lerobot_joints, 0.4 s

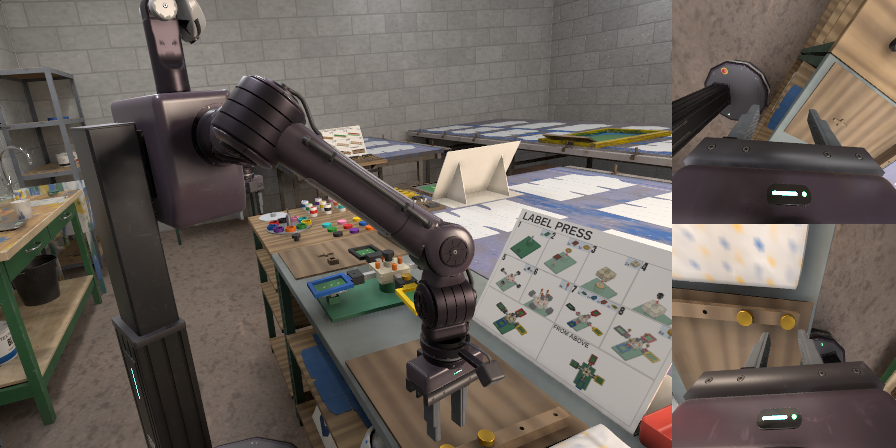R joints 71 119 -115 89 -48 10 -17, 98 -655 82, 0 0 -100, -98 21 0, 40. L joints 123 70 -131 129 -75 2 59, 356 287 213, 0 0 -100, 100 5 0, 70. Torso joints 814. Base. Camera -350 -961 575, 63 72 -29, 73 -67 -9
{"right_j1.pos": 71.1, "right_j2.pos": 119.4, "right_j3.pos": -115.3, "right_j4.pos": 88.9, "right_j5.pos": -48.4, "right_j6.pos": 9.9, "right_j7.pos": -16.9, "right_grip.pos": 36, "left_j1.pos": 122.6, "left_j2.pos": 69.7, "left_j3.pos": -131.0, "left_j4.pos": 129.0, "left_j5.pos": -75.4, "left_j6.pos": 2.1, "left_j7.pos": 58.7, "left_grip.pos": 63, "t1.pos": 814.0, "forward.pos": 0.0, "left.pos": 0.0, "turn_left.pos": 0.0}

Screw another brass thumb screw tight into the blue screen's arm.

{"right_j1.pos": 70.4, "right_j2.pos": 119.1, "right_j3.pos": -116.7, "right_j4.pos": 86.6, "right_j5.pos": -46.3, "right_j6.pos": 11.9, "right_j7.pos": -20.5, "right_grip.pos": 36, "left_j1.pos": 122.6, "left_j2.pos": 69.6, "left_j3.pos": -131.0, "left_j4.pos": 128.9, "left_j5.pos": -75.4, "left_j6.pos": 2.0, "left_j7.pos": 58.6, "left_grip.pos": 64, "t1.pos": 814.0, "forward.pos": 0.0, "left.pos": -0.1, "turn_left.pos": 0.0}
